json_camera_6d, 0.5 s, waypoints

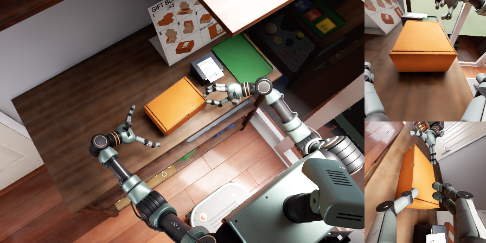R 111 -103 1220, -94 18 28, -32 -69 -64, 28, tips 0 -23 146, 12 22 147, -12 22 147. L -152 17 1229, 71 -32 62, 58 76 -28, 126, tips 0 101 126, 12 -102 129, -12 -102 129. Base. Camera 2089, 1 -34 -94
{"right": {"position": [0.111, -0.103, 1.220], "rotation": [-0.074, 0.695, -0.715, -0.323, -0.695, -0.642], "gripper": 0.028, "thumb": [0.000, -0.023, 0.146], "index": [0.012, 0.022, 0.147], "middle": [-0.012, 0.022, 0.147]}, "left": {"position": [-0.152, 0.017, 1.229], "rotation": [0.385, -0.561, -0.733, 0.584, 0.763, -0.277], "gripper": 0.126, "thumb": [0.000, 0.101, 0.126], "index": [0.012, -0.102, 0.129], "middle": [-0.012, -0.102, 0.129]}, "base": [0.000, 0.000, 0.000]}

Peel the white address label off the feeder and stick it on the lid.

{"right": {"position": [0.184, -0.167, 1.285], "rotation": [-0.152, 0.841, -0.519, -0.136, -0.538, -0.832], "gripper": 0.029, "thumb": [0.000, -0.023, 0.146], "index": [0.012, 0.022, 0.147], "middle": [-0.012, 0.022, 0.147]}, "left": {"position": [-0.152, 0.016, 1.229], "rotation": [0.385, -0.561, -0.733, 0.584, 0.763, -0.277], "gripper": 0.126, "thumb": [0.000, 0.102, 0.126], "index": [0.012, -0.101, 0.130], "middle": [-0.012, -0.101, 0.129]}, "base": [0.000, 0.000, 0.000]}
